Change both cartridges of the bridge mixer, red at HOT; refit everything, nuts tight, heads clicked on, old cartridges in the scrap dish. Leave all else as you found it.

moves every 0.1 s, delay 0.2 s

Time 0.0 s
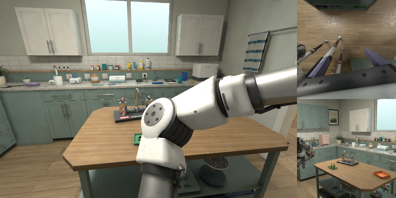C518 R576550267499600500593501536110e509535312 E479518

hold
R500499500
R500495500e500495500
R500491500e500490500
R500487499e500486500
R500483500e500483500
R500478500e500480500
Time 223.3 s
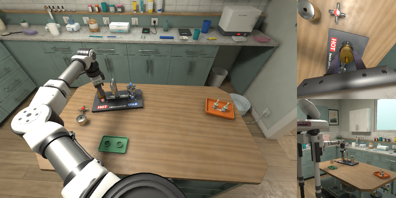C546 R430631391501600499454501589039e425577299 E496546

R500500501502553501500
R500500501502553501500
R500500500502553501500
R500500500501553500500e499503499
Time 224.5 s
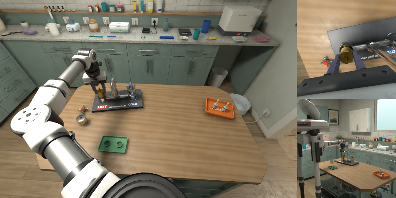C546 R430631391500600500599500515039e425576299 E496546

hold
hold
hold
hold
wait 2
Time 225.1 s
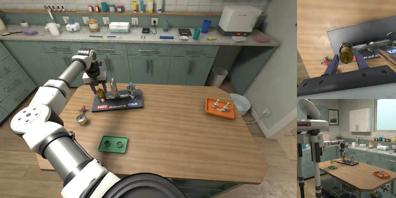C546 R430631391500600500599500514053e425576299 E496546

hold
R500495500
R500489500
R500482500
R500479499500500500513
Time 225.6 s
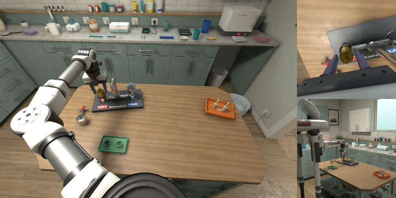C546 R430631391500600500599500513053e425576299 E496546

R497483493
R492490486500499500500
R486500475500498500500
R482508466500498500500
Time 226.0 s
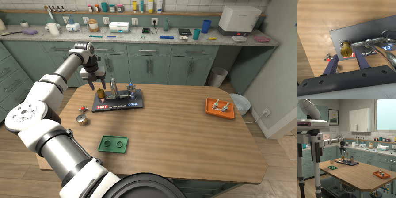C546 R430623390500600500599500513054e424572298 E496546

R479514460500498499500
R479518459500498499500
R479520460499498500500e484514461
R479521461499498500500
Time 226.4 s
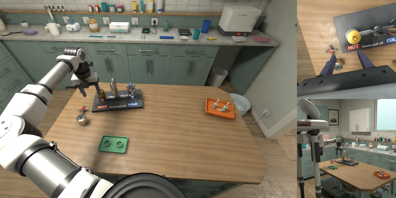C546 R422625376500600501599500516066e416574285 E496546

R482519465500498500500
R485517470500498500500
R489512479500498500500
R493508487
